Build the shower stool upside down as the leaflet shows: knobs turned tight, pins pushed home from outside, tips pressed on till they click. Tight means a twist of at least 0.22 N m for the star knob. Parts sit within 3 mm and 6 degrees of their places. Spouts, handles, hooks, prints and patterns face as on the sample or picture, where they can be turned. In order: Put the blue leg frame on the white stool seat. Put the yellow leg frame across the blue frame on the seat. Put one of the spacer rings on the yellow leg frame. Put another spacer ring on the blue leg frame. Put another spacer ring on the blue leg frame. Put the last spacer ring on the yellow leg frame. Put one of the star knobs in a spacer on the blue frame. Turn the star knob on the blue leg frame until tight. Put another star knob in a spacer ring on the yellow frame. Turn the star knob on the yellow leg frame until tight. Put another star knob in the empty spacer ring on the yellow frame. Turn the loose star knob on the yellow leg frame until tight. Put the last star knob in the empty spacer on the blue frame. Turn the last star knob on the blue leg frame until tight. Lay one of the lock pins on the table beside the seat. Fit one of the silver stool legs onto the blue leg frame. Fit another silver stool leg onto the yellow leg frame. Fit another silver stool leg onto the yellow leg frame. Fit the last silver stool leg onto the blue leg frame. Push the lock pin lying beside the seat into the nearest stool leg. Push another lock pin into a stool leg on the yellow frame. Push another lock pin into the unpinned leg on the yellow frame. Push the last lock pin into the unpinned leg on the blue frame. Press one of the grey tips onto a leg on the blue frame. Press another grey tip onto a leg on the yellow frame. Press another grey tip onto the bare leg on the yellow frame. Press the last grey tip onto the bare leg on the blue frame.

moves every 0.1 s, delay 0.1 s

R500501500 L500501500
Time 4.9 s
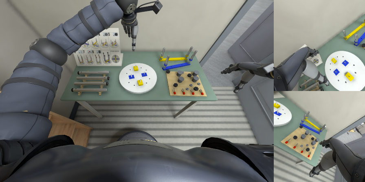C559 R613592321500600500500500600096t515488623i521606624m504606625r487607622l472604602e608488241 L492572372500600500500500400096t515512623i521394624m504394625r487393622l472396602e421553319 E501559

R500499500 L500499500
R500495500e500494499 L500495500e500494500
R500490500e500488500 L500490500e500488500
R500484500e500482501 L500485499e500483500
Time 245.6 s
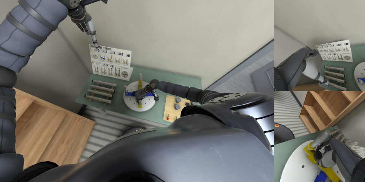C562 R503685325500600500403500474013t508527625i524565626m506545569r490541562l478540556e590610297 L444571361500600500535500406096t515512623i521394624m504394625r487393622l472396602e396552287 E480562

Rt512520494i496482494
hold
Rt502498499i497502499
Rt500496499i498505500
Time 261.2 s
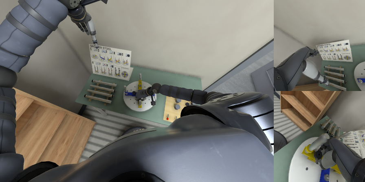C562 R504685325500600499400501510012t512529623i516569625m507544567r490540559l479540554e595609293 L443571361500600500535500406096t515512623i521394624m504394625r487393622l472396602e396552287 E480562

R498500501500506501500m500500497l500501498
R498500501500506501500
R498500501501505500500t513546474m500501498r500501499l500501499
hold
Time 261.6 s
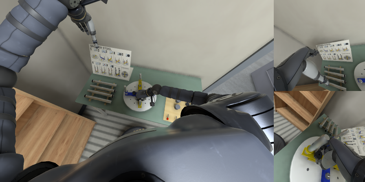C562 R504685325500600499402500517012t510530623i516568625m507544563r490541557l478541552e595610291 L443571361500600500535500406096t515512623i521394624m504394625r487393622l472396602e396552287 E480562

R498500502500502500500
Ri510451471r499502499
hold
R500501500500500500500
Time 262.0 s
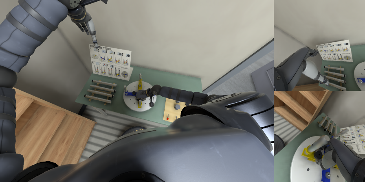C562 R504685325500600499402500519012t510529623i516568624m507545563r490543556l478542551e595610291 L443571361500600500535500406096t515512623i521394624m504394625r487393622l472396602e396552287 E480562

Rt515546474
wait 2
Rt514540480i508456478
Rt506518494i502480494
Rt500499500i500501500
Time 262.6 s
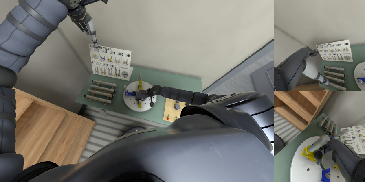C562 R504685325500600499402500519013t510529623i516568625m507545563r490543556l478542551e595610291 L443571361500600500535500406096t515512623i521394624m504394625r487393622l472396602e396552287 E480562

Rt500499500i500502500
Rt501498500i500504500
Rt501498500i500503500
hold
